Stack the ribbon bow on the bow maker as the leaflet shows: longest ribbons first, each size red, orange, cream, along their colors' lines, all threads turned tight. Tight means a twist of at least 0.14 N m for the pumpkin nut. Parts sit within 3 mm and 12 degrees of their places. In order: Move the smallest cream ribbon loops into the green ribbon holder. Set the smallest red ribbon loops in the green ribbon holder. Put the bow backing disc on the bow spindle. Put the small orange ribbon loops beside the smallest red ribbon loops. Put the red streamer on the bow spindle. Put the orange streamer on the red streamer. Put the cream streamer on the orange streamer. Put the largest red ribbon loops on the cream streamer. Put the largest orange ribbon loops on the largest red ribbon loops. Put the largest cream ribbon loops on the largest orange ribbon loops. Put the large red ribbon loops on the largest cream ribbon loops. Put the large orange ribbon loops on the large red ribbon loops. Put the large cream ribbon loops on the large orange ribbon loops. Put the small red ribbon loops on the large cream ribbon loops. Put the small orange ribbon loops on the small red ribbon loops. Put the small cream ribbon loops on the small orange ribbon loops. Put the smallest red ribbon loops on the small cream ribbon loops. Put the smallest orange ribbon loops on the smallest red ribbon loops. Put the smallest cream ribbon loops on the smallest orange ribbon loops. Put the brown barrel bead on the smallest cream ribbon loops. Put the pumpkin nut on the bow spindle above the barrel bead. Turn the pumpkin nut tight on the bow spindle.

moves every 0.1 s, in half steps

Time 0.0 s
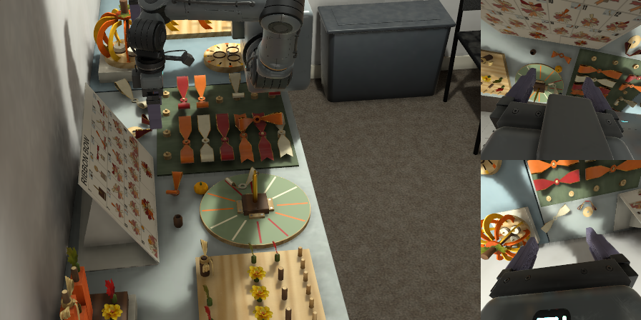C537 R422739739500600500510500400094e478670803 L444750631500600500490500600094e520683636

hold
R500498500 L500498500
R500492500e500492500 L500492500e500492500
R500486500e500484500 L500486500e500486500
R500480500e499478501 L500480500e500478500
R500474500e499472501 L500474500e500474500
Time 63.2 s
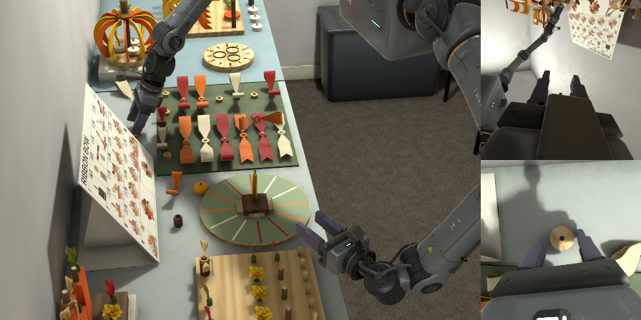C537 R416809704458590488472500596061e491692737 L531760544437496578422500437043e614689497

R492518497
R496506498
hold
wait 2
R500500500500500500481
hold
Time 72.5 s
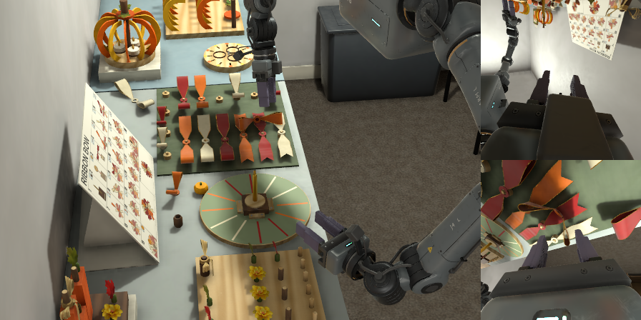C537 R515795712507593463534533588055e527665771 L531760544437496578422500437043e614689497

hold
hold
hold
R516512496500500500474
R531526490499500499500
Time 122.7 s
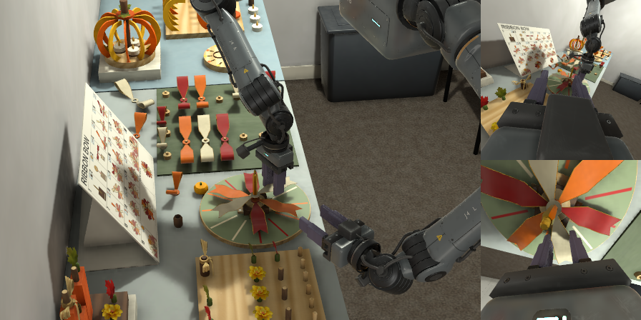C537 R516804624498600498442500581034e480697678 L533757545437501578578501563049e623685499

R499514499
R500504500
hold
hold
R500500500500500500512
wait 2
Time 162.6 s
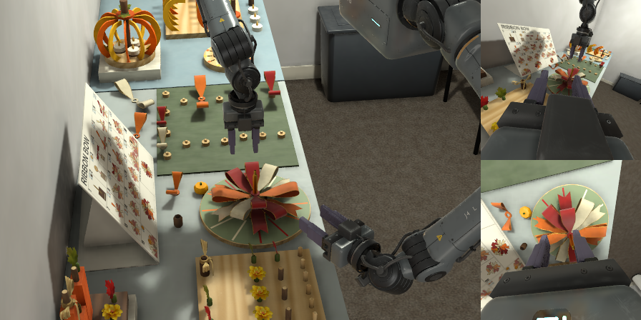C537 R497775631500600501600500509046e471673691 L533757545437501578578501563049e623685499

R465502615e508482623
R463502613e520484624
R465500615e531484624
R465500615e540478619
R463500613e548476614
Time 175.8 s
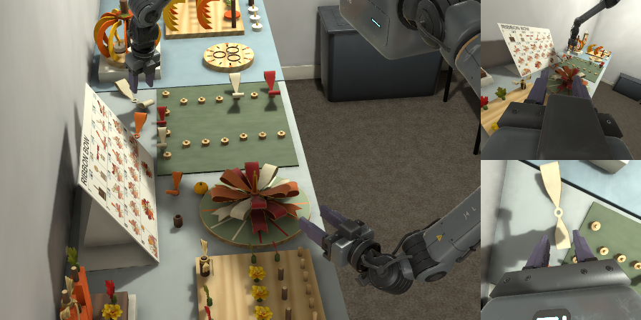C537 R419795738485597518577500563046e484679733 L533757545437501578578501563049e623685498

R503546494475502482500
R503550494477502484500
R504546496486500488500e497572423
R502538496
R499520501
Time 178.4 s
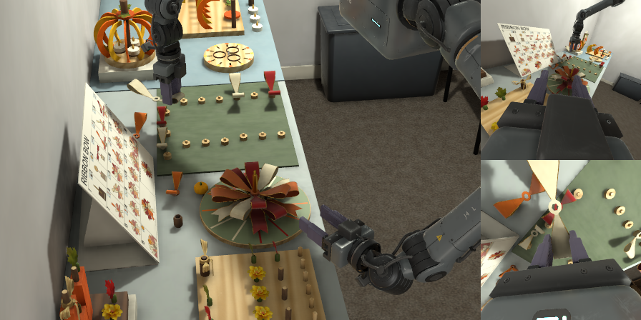C537 R448786704499600500545500589034e491673745 L533757545437501578578501563049e623685498

R580482407500460500500
R578482405500460500500e485494484
R578482408500462497500
R578480408500462497500
R578482408499460499500
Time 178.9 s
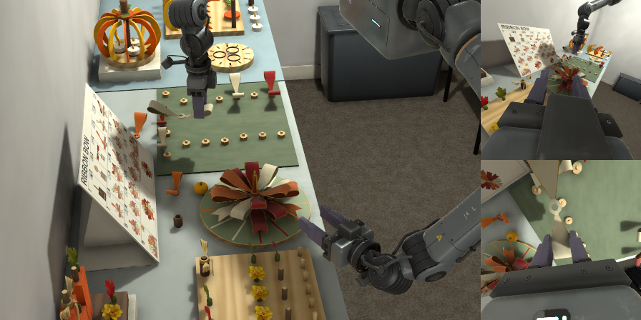C537 R470781677499600500508500600034e487673740 L533757545437501578578501563049e623685498

R578482408500460500500
R578480408500462500500e460504431
R577480407500462500500e455498413
R575484408501460499500e457502401
R578486408500460497500
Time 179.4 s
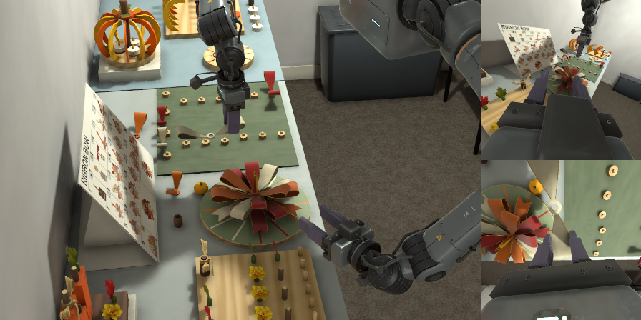C537 R489776654499600500473500596034e476675719 L533757545437501578578501563049e623685498

R580488407499460499500
R580492407500462500500e480512373
R577494409500468500500e487492362
R568496418500478500500e499492373
R555498438500488500500e506504410
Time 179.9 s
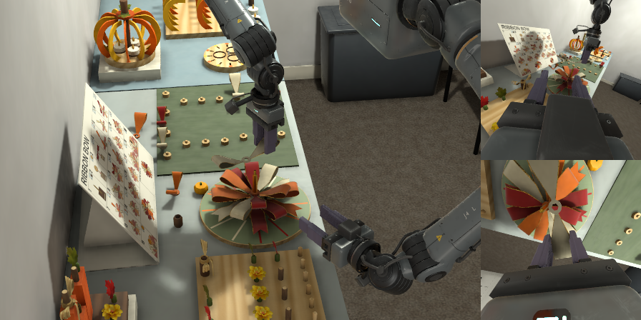C537 R512774627500600500443500582034e472676684 L533757545437501578578501563049e623685498

R538502459499494499500e509502439
R515506481e504496472
R502510496500500500500
R500510500
R500508500
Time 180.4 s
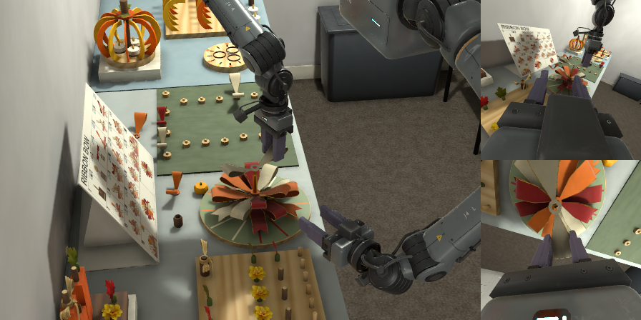C537 R516776623500600500442500581034e473677675 L533757545437501578578501563049e623685498

hold
hold
R500500500
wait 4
R501502501
R503506500
R503516500
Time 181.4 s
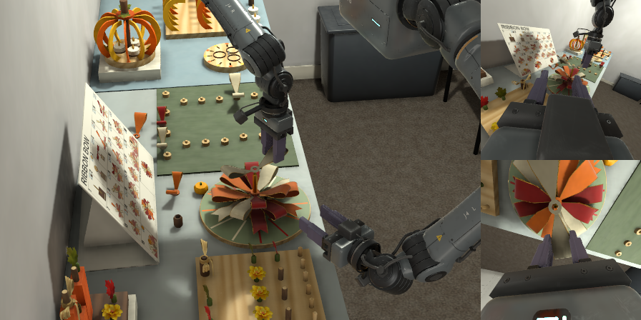C537 R516777623500600499442500581034e473678675 L533757545437501578578501563049e623685498

R500526500
R499532501
R500536500
R500546500499500501500
R500552500499498501500
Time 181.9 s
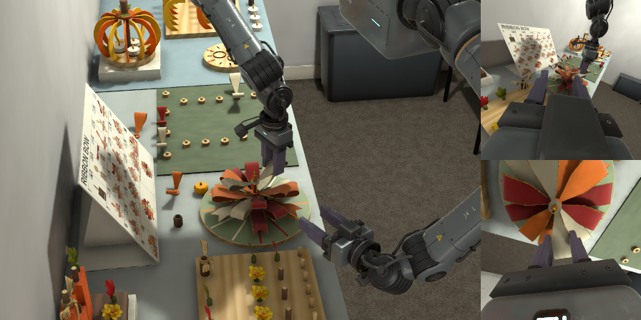C537 R516788624500600499442500581034e475684675 L533757545437501578578501563049e623685498

R499546501
R500532500
R500516500
R500504500
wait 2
R500500500500500500512
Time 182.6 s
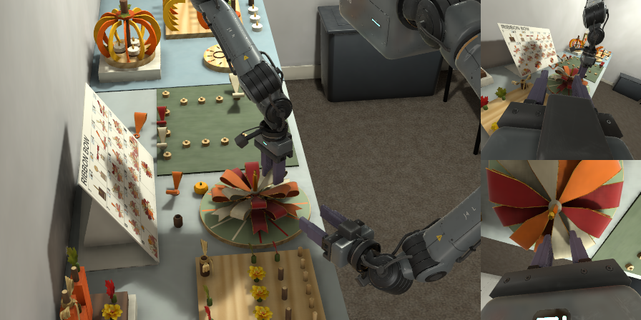C537 R516794624499600499441500581034e476689676 L533757545437501578578501563049e623685498

hold
hold
hold
R500496500
R500476503
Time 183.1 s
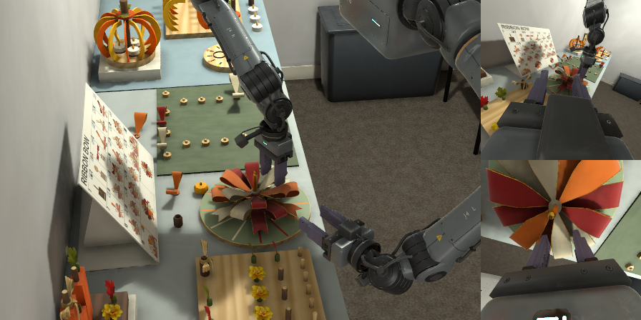C537 R516794624499600499441500581046e476688676 L533757545437501578578501563049e623685498

R498456513
R488456552501510501500
R477470593501522501500e481470591
R462484612500540500500e487470624
R451494614500556500500e501476642
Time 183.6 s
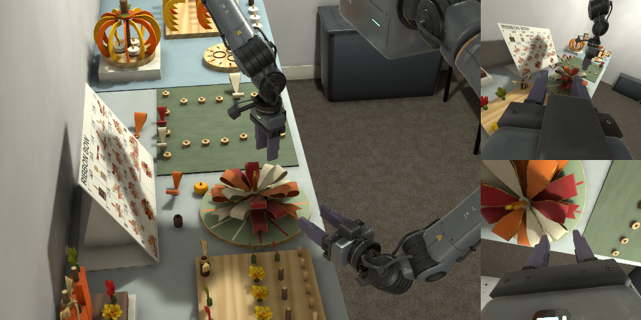C537 R511785641499600499457500590046e473681694 L533757545437501578578501563049e623685498

R445500614500564500500e517478648
R445502614501566499500e532476645
R444500613501566499500e545474639
R445500614500566500500e558472632
R456502617500566500500e569474624
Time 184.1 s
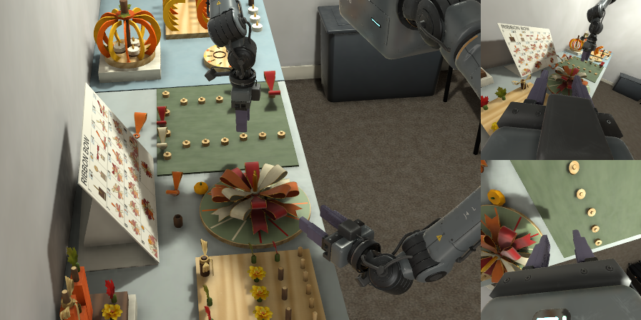C537 R495784673499600500519500598046e483674734 L533757545437501578578501563049e623685498

R472500622500566500500e582476615
R501500622500566500500e599482613
R528500618500566500500e612486603
R554502611500564500500
R573502602500564500500
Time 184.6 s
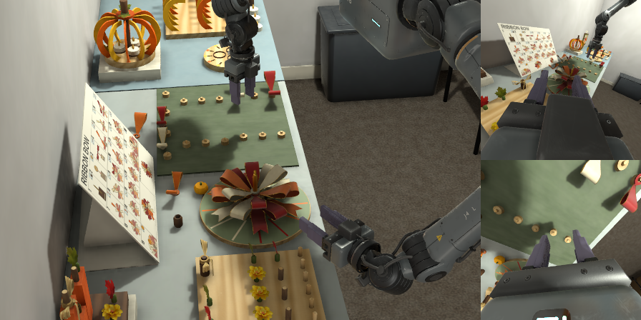C537 R498785706500600500574500567046e511668763 L533757545437501578578501563049e623685498

R583502595500566500500
R583504595500564500500
R567512599500558500500
R550520601500548500500e569458515
R527522582500528500500e532468505
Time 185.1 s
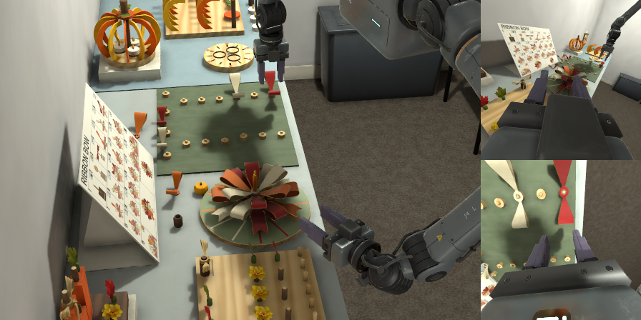C537 R518787734500600500599500516046e539657774 L533757545437501578578501563049e623685498

R511518556500510500500e506484500
R502510526e500494500
hold
R500500500500500500500
hold
hold
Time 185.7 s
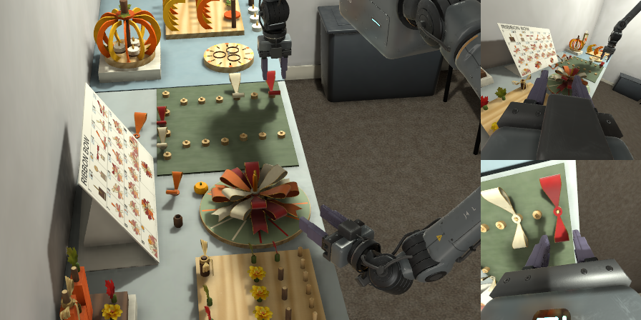C537 R520790741500600500599500511046e541655775 L533757545437501578578501563049e623685498

R499500499
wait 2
R500516492500502500500
R501534483
R499542484
R500542492
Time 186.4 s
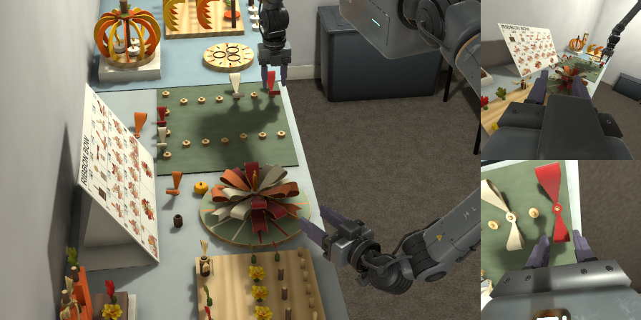C537 R519796738500600500599500511046e533660773 L533757545437501578578501563049e623685498

R502536496
R500528497
R500516500
hold
hold
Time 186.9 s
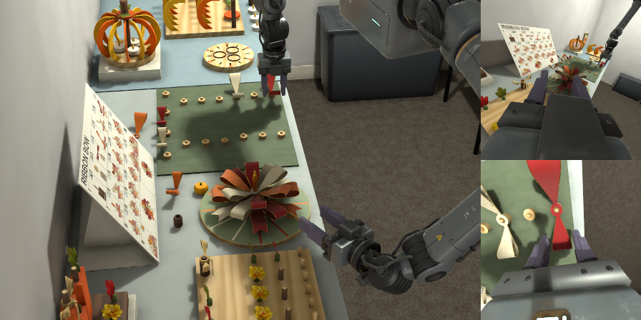C537 R519802738500600500599500511046e527664771 L533757545437501578578501563049e623685498

hold
R500500500500500500484
hold
hold
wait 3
R501496499
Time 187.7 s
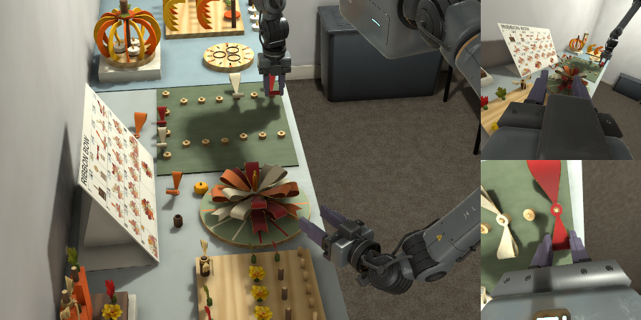C537 R520802738500600500599500511034e527664771 L533757545437501578578501563049e623685498

R500476497
R497452494
R490432471
R479424443500498500500
R455438425500492500500
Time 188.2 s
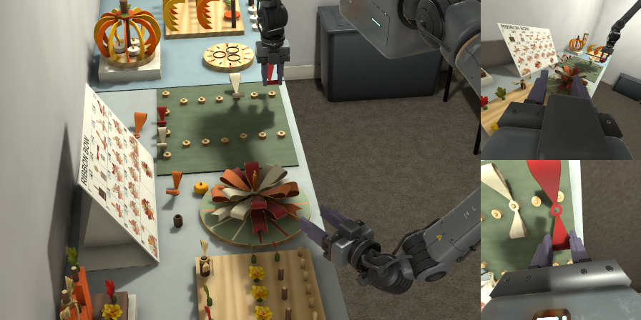C537 R518790733500600500599500511034e535658774 L533757545437501578578501563049e623685498

R431458417500488500500
R417472414499488499500
R412482415500488500500
R417484411500486500500
R427484404500486500500
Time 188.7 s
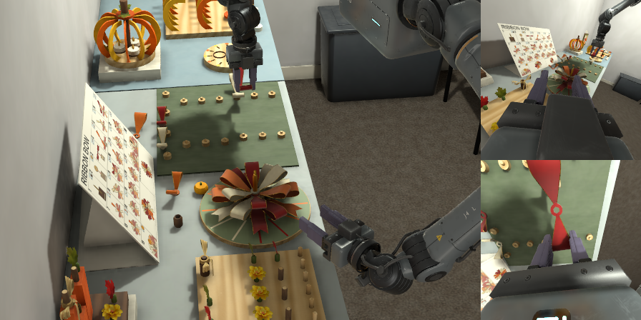C537 R498780710500600500598500522034e515667766 L533757545437501578578501563049e623685498

R450484396500486500500
R473482386500486500500
R503484383500488500500e412528415
R528486384500488500500e416522404
R545488390500486500500
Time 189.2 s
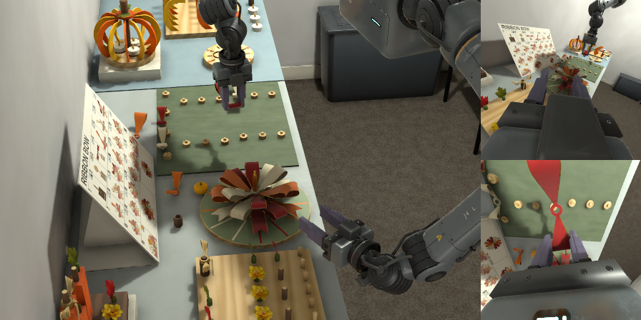C537 R490776679500600500594500534034e490675743 L533757545437501578578501563049e623685498

R553488390500486500500e432526386
R556488390500486500500e430504363
R555488392500486500500e435482348
R551488390500486500500e452480340
R545490387500486497500e470476342
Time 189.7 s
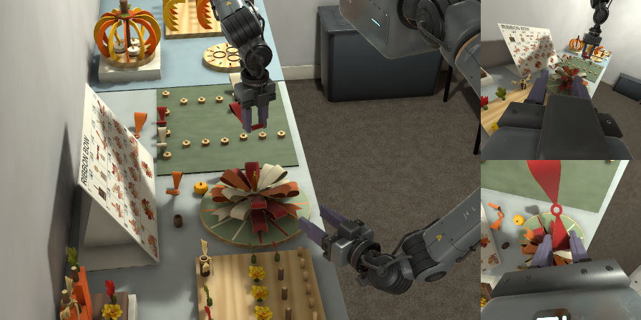C537 R506772646499600500588501548034e473676705 L533757545437501578578501563049e623685498

R534492384500486497500e490482351
R524494382500486500500e503488366
R514496383500490500500e513478376
R504498390500492500500e518480396
R499498414e517490430
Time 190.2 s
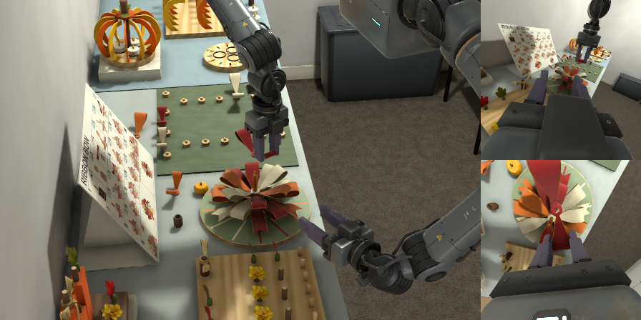C537 R511771613500600501582499557034e474671667 L533757545437501578578501563049e623685498

R498500442499498501500
R498506472
R499512493
R499510501
R499506501
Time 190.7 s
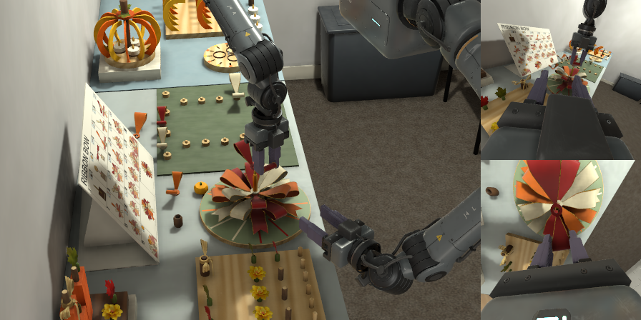C537 R511772606500600500582500558034e476671661 L533757545437501578578501563049e623685498

R500504500
hold
hold
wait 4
R501504501
R501510501
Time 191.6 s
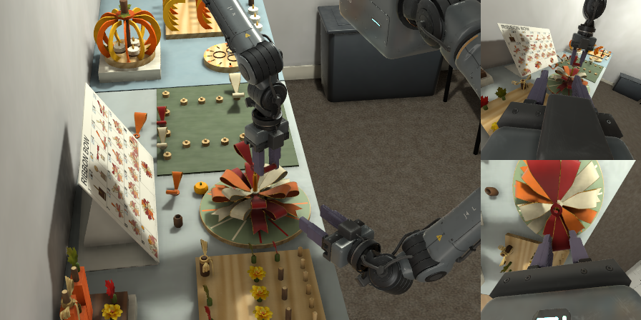C537 R511773606500600500582500558034e476672661 L533757545437501578578501563049e623685498

R500518500
R500524500
R500528500
R500532500
R501542501499498499500
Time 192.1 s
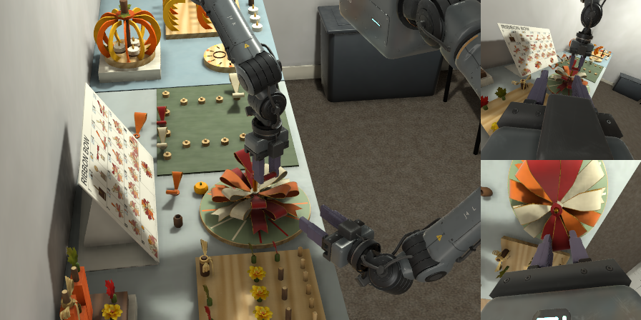C537 R511780606500600500582500558034e477677661 L533757545437501578578501563049e623685498

R501548501497496497500
R501542501
R499530501499498499500
R500516500
hold
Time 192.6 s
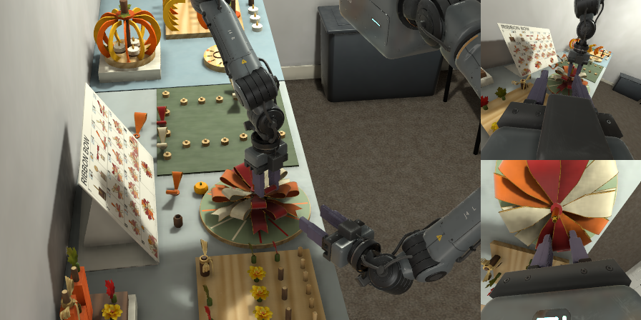C537 R511790606501600499580500560034e478683662 L533757545437501578578501563049e623685498

hold
hold
R500500500500500500512
hold
hold
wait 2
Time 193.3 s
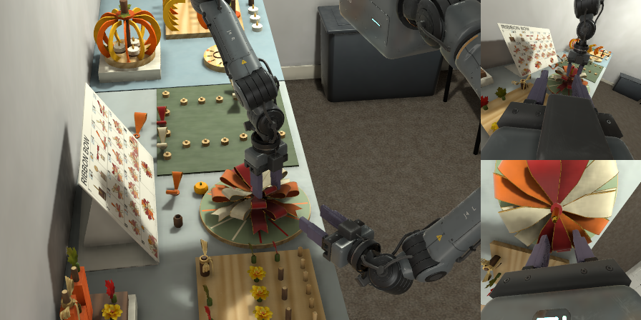C537 R511790606501600499580500560046e478683662 L533757545437501578578501563049e623685498

hold
R500488500
R499464501e491474503
R479454522500496500500e481460523
R450462555500488500500e471456560
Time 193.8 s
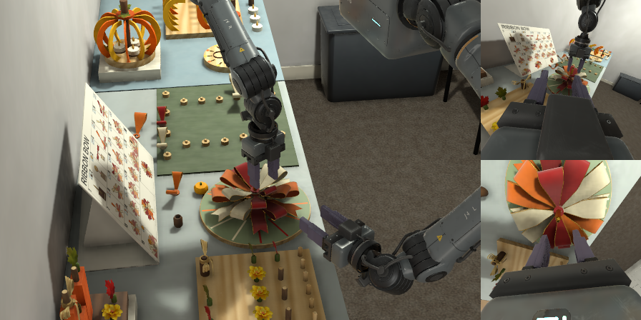C537 R508783609501600498578500562046e476678664 L533757545437501578578501563049e623685498

R429478580500474500500e469458587
R420490588500454500500e474458592
R420498591500442500500e483460587
R419498589500438500500e490464586
R418500590500434500500e497478596
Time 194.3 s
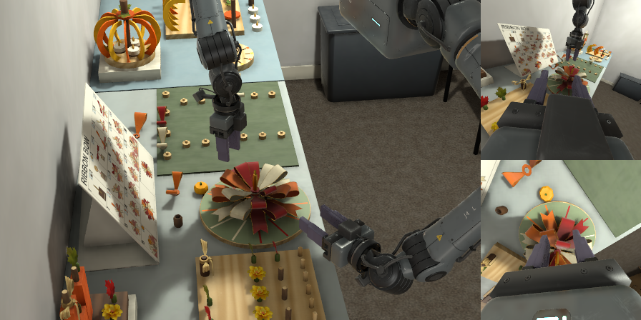C537 R488780632502600499546500589046e470666689 L533757545437501578578501563049e623685498

R418500590500434500500e505498602
R420500591501434501500e511500597
R419500592500434503500e517502588
R418500590500434500500e520500583
R419502592500434500500e520498569
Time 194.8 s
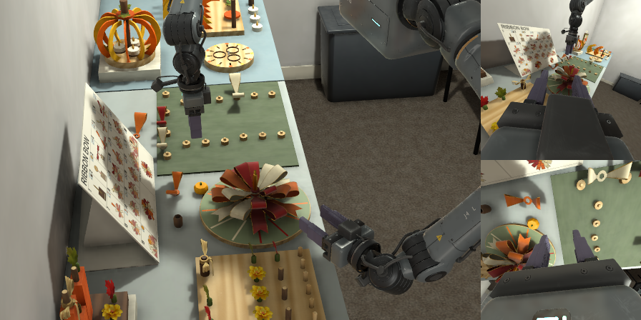C537 R465780657502600500484500599046e473666715 L533757545437501578578501563049e623685498

R416500589500434503500e522502562
R419500589500434503500e519498550
R420500591500434500500e516498537
R416498589500434500500e513502529
R419506589500434500500e508498514
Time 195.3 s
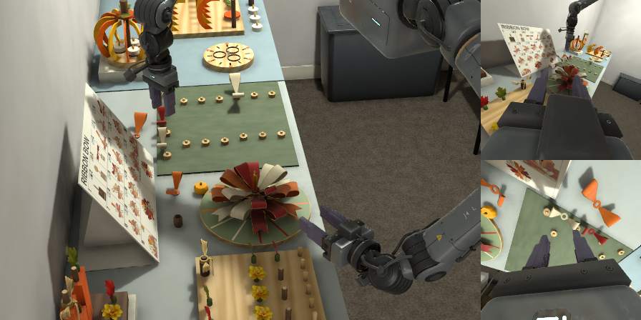C537 R440781685501600500425501566046e478665728 L533757545437501578578501563049e623685499

R419514589500434503500e503508506
R422526584500438503500e497518491
R432546577500448500500e492538474
R444550560500462500500e491552467
R463544540501482501500
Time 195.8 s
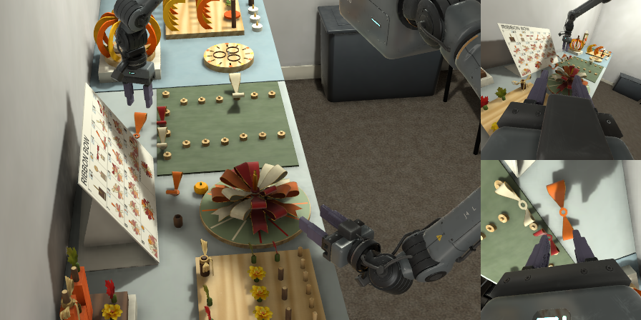C537 R423789705501600500403501526046e478673724 L533757545437501578578501563049e623685498

R479530522500494503500
hold
R499502501
hold
hold
hold
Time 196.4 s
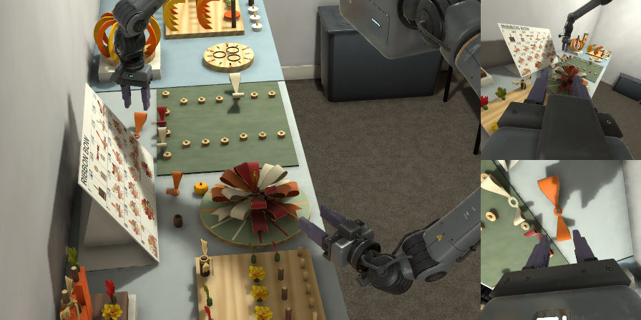C537 R420793708500600500403500523046e477676721 L533757545437501578578501563049e623685498

R500516511501494499500
R499534520501490499500
R502544517499490499500e508540485
R501544513
R501538507500498500500
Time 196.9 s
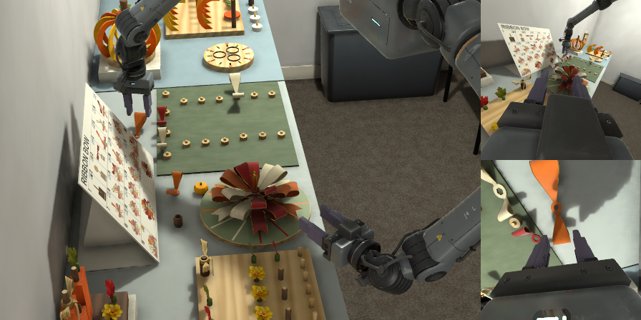C537 R420803712501600500401501517046e478684717 L533757545437501578578501563049e623685498

R500530503
R499516501
R500504500
hold
hold
R500500500500500500484
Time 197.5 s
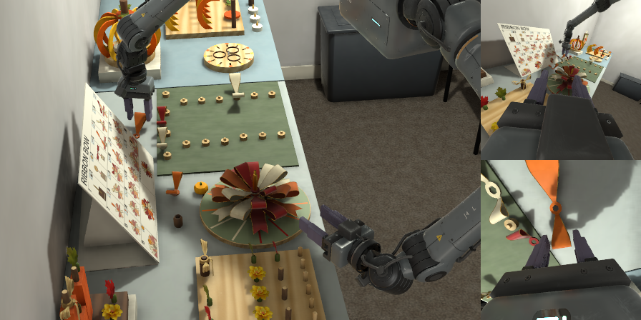C537 R420806712500600500401500517046e478688714 L533757545437501578578501563049e623685498

hold
hold
hold
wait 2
R500496500
R500476500
